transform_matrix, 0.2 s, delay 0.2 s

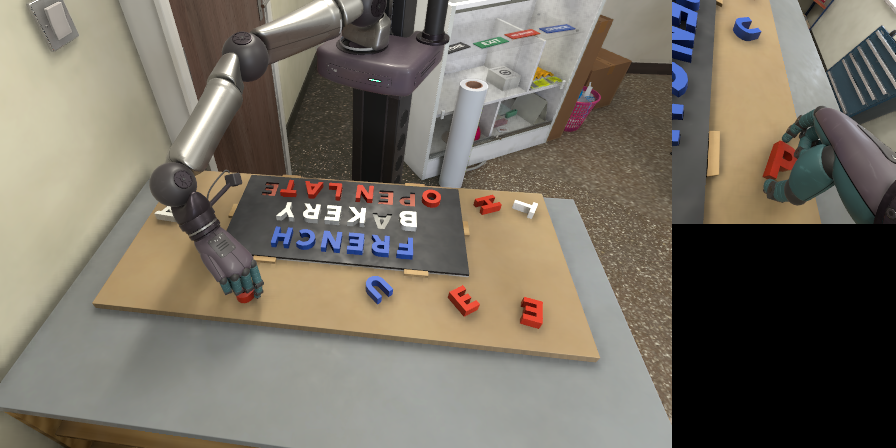R 723 89 41, 0 0 -100, 18 98 0, 36, tips 15 11 125, 15 81 126, 6 43 74, -10 41 66, -22 39 59. Base. Camera 1029 491 682, -60 -36 -71, -50 86 -2
matrix: -0.984 0.176 -0.004 0.723 0.176 0.984 0.000 0.089 0.003 -0.001 -1.000 0.041; gripper: 0.036; thumb: 0.015 0.011 0.125; index: 0.015 0.081 0.126; middle: 0.006 0.043 0.074; ring: -0.010 0.041 0.066; little: -0.022 0.039 0.059
base: 0.000 0.000 0.000

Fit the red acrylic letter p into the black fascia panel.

matrix: -0.984 0.177 -0.002 0.722 0.177 0.984 0.000 0.089 0.002 0.000 -1.000 0.039; gripper: 0.028; thumb: 0.015 0.016 0.125; index: 0.015 0.074 0.126; ring: -0.010 0.041 0.065; little: -0.021 0.039 0.059
